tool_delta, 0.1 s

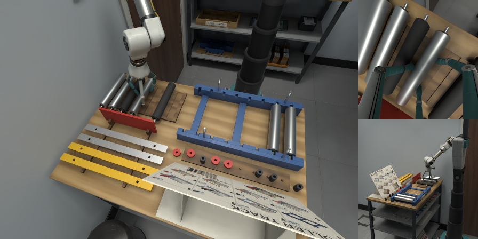R -222 652 597, -17 98 6, 93 18 -31, 69, tips 0 -18 200, 44 28 200, -44 28 200. Base. Camera 683, -6 82 57, 100 7 0

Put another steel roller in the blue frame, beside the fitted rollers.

R500500500500500500481t500508498i487484498m510486499 B500500500
